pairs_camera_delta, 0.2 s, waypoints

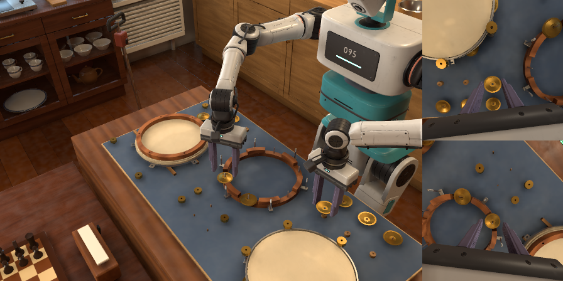R 43 90 1311, 5 78 62, -92 -21 34, 58. L 324 185 1186, 5 78 62, -64 -46 62, 49. Base. Camera 953, -5 -78 -62

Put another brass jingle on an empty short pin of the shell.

R: position x=-1 y=-34 z=+11 rotation rx=-0.3 ry=+0.0 rz=-0.3 grip=+1 | L: position x=-21 y=-35 z=-2 rotation rx=-0.1 ry=-0.4 rz=-0.3 grip=-5 | base forward=+0 left=+0 turn_left=+0.0
